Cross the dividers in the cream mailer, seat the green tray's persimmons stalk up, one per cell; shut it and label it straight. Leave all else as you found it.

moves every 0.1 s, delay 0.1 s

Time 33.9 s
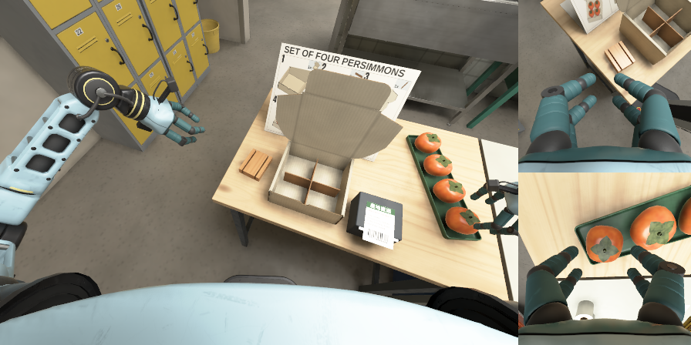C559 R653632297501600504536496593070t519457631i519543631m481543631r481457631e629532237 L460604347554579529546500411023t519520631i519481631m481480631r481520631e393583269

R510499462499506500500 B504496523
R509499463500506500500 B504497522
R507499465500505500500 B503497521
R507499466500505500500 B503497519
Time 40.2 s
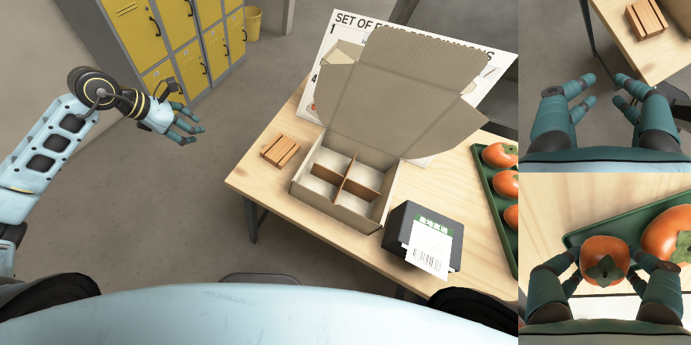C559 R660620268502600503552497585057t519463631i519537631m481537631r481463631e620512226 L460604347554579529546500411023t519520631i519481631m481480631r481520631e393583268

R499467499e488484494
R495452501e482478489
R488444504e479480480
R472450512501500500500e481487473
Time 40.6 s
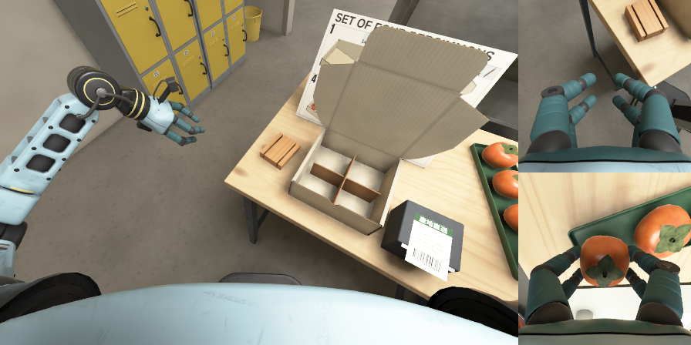C559 R660611268502600503552496585056t519464631i519536631m481536631r481464631e617508223 L460604347554579529546500411023t519520631i519481631m481480631r481520631e392583268

R456463519501500499500e486496471
R443479525502500499500e493504474
R438490528502500499500e500512478
R435496530503500499500e506517484
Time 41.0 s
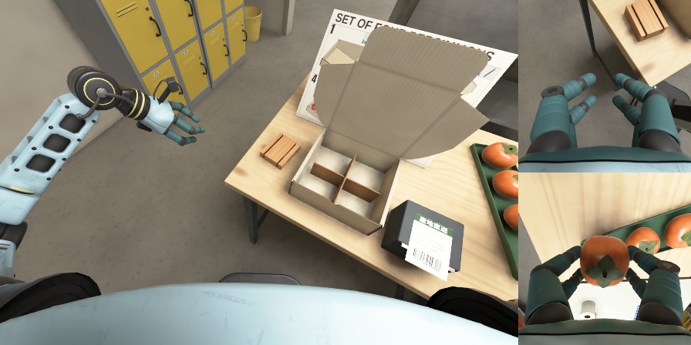C559 R648597274503600504552495585056t519464631i519536631m481536631r481464631e611505215 L460604347554579529546500411023t519520631i519481631m481480631r481520631e393583269

R434498531e509514495
R434498532503500499500
R434498532
R435499533503500499500
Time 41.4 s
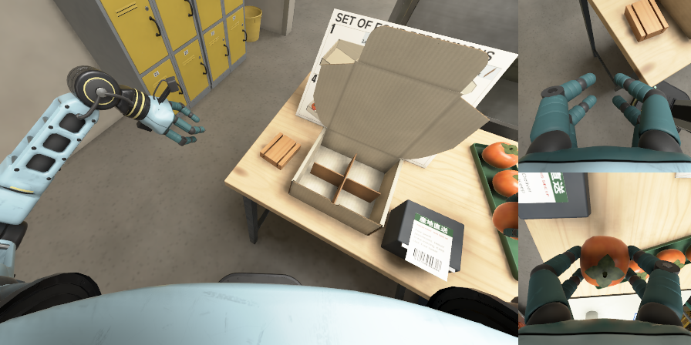C559 R628596284505600506552492585056t519464631i519536631m481536631r481464631e613508212 L460604347554579529546500411023t519520631i519481631m481480631r481520631e393583269

R435499535503500500500
R437499537503500500500
R438499539503500500500
R439499540503500500500e520522558
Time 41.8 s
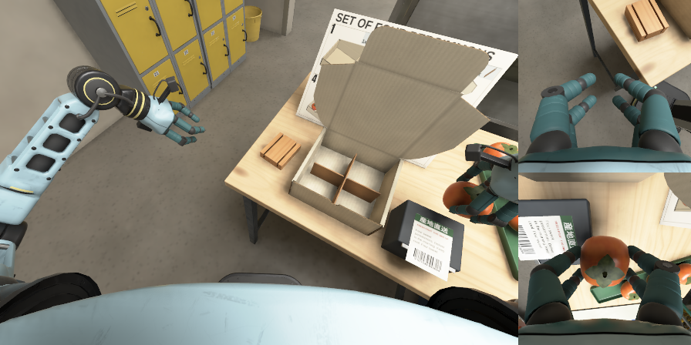C559 R607596295507599508552489585056t519464631i519536631m481536631r481464631e618510222 L460604347554579529546500411023t519520631i519481631m481480631r481520631e393583268

R440499542503500500500e512517565
R442499542503501500500e497502569
R441499543503501501500e480487571
R440499543503500501500
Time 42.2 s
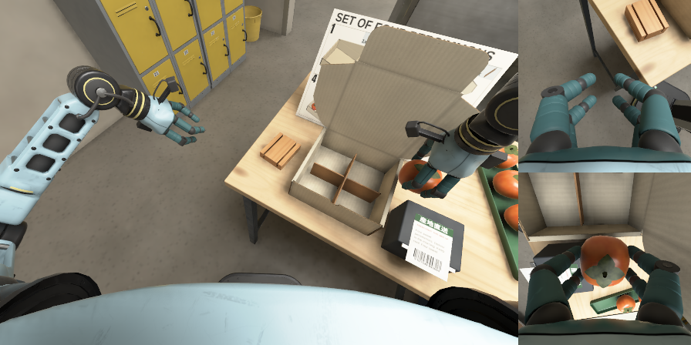C559 R586596310509599511552486584056t519464631i519536631m481536631r481464631e620512249 L460604347554579529546500411023t519520631i519481631m481480631r481520631e393583268

R438499543503499501500e462484567
R438499543503499501500e465497563
R440501541503499501500e470511559
R451509534503500502500e477519550
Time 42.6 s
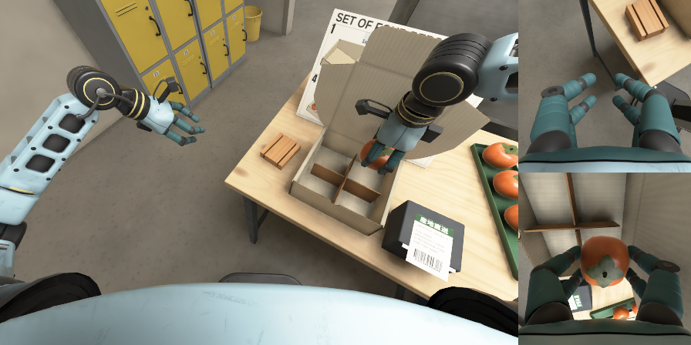C559 R570596323511599512552484584056t519464631i519536631m481536631r481464631e611508265 L460604347554579529546500411023t519520631i519481631m481480631r481520631e393583268

R464516524e484522538
R479515513502500502500e492517523
hold
hold
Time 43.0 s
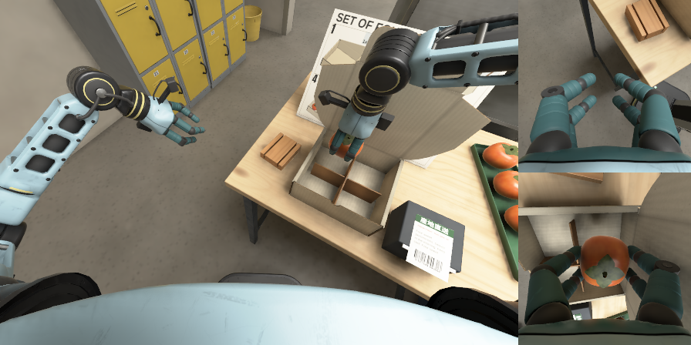C559 R556600332510599514552483584056t519464631i519536631m481536631r481464631e604514279 L460604347554579529546500411023t519520631i519481631m481480631r481520631e393583268

hold
hold
hold
R500509500
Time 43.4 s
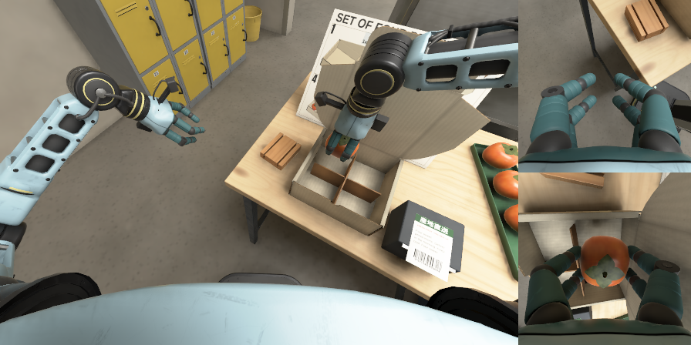C559 R555600333509598515552483584056t519464631i519536631m481536631r481464631e604515280 L460604347554579529546500411023t519520631i519481631m481480631r481520631e393583268

R500519500
R500527500
R500528499
R500526499
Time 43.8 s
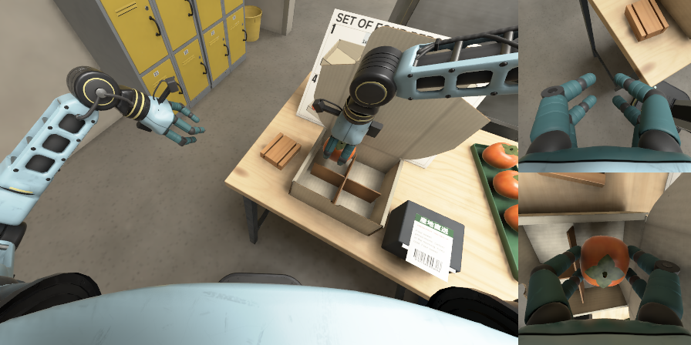C559 R555608333509598515552483584056t519464631i519536631m481536631r481464631e602517283 L460604347554579529546500411023t519520631i519481631m481480631r481520631e393583268

R500523499
R500520499
R500517499t500504500i500493499m500492499r500508499
R501511499t500501500i500498500m500497500r500503500
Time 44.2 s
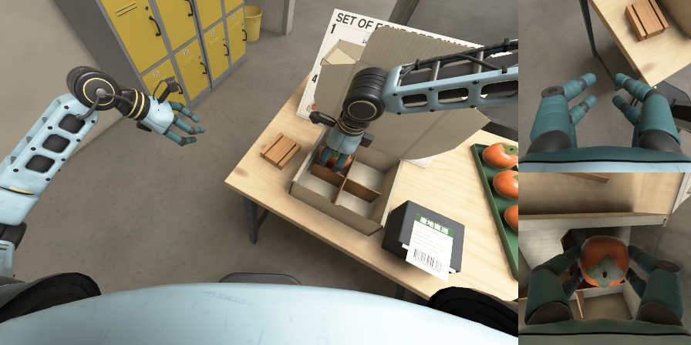C559 R555615333509598515552483584056t519464631i519536631m481536631r481464631e601519285 L460604347554579529546500411023t519520631i519481631m481480631r481520631e393583268

Rt500499500i500501500m500501500r500499500
Rt500498500i500502500m500502500r500498500
R500498498
R500487499
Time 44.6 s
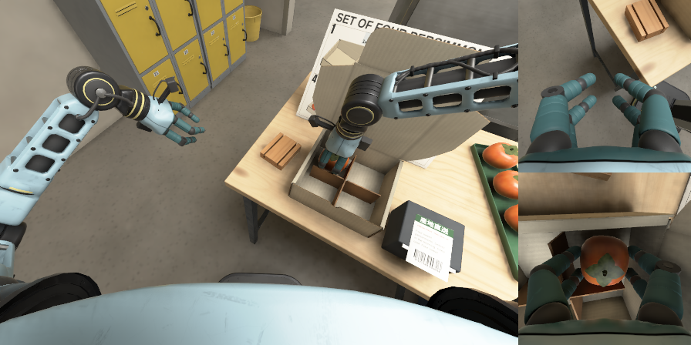C559 R555617333509599515552483584059t519462631i519538631m481538632r481462631e601520286 L460604347554579529546500411023t519520631i519481631m481480631r481520631e393583268

R500476499
R499465497
R499459494
R505456485
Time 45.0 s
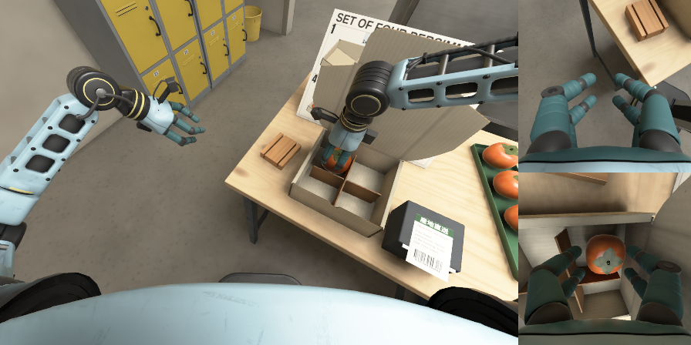C559 R555609333509598515552482584060t519462631i519538631m481538632r481462631e602518284 L460604347554579529546500411023t519520631i519481631m481480631r481520631e393583268

R515458477499500500500t500495500i500505500m500505500r500495500
R531470468
R545486462498500501500e545514451
R554498458497500501500e550529445
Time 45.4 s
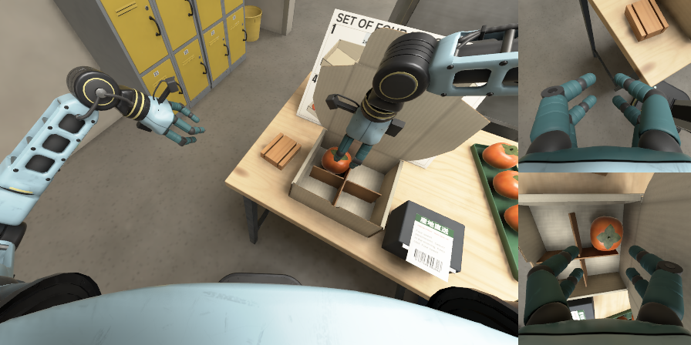C559 R561597326509598515552483584068t519458631i519541631m481542632r481458631e609513274 L460604347554579529546500411023t519520631i519481631m481480631r481520631e393583268

R557504457e550544439
R558506456496500500500e546562434
R556506457497500500500
R555506459497499501500e521621433
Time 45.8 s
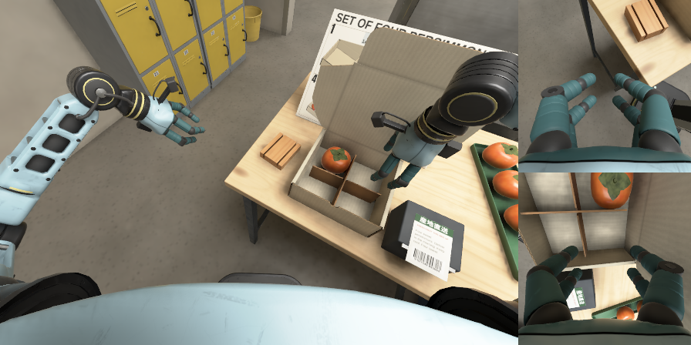C559 R579597313507599513552485584069t519457631i519542631m481543632r481457631e626526254 L460604347554579529546500411023t519520631i519481631m481480631r481520631e393583268

R555507462497500501500e499625441
R560508465496501500500e485596446
R565508468495502499500e482556452
R568508473e487520457
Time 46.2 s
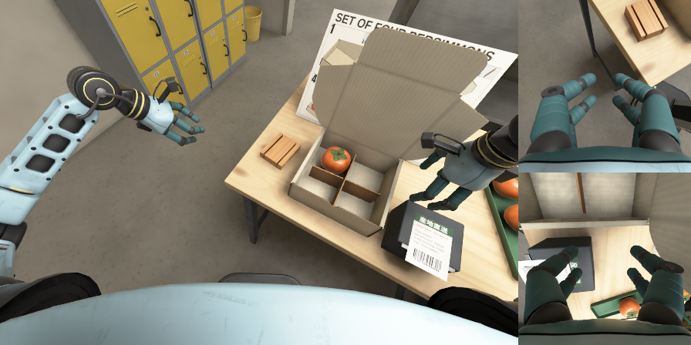C559 R600599300503599511551489585069t519457631i519542631m481543632r481457631e627570228 L460604347554579529546500411023t519520631i519481631m481480631r481520631e393583268

R570506478496501499500e492503465
R571505484e495497476
R572505489497500499500
R572505492497500499500
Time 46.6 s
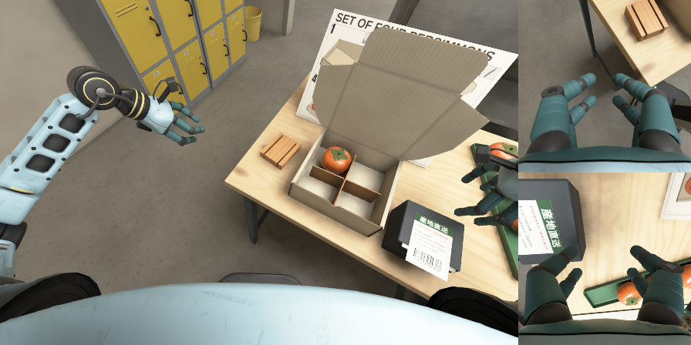C559 R623601295502600508552492585069t519457631i519542631m481543632r481457631e625572219 L460604347554579529546500411023t519520631i519481631m481480631r481520631e393583269

R571505493497500499500
R571504493
R570504493498501499500
R567504493e507486510
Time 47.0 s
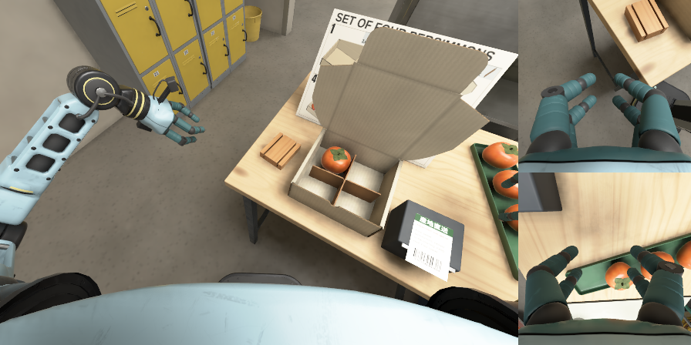C559 R643603293502600506552494585069t519457631i519542631m481543632r481457631e625571219 L460604347554579529546500411023t519520631i519481631m481480631r481520631e393583268

R561504494498500499500
R549503495498500499500
R535501496
R520500497
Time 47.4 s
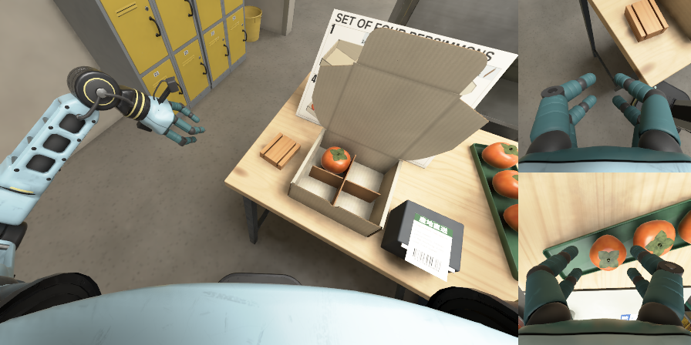C559 R663604292501600503552497585069t519457631i519542631m481543632r481457631e628566224 L460604347554579529546500411023t519520631i519481631m481480631r481520631e392583268

hold
R503500498
hold
hold
